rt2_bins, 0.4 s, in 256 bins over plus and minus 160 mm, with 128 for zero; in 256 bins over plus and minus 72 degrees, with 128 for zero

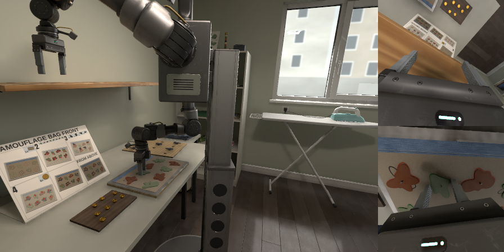R 274 -109 33, 0 0 -100, -8 -100 0, 50. L 550 99 540, 0 0 -100, 0 100 0, 110. Base. Camera 14 881 524, 1 -97 -23, -100 -2 2

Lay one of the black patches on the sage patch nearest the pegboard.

0 143 116 150 128 128 111 140 128 128 128 128 128 128 0 128 128 128
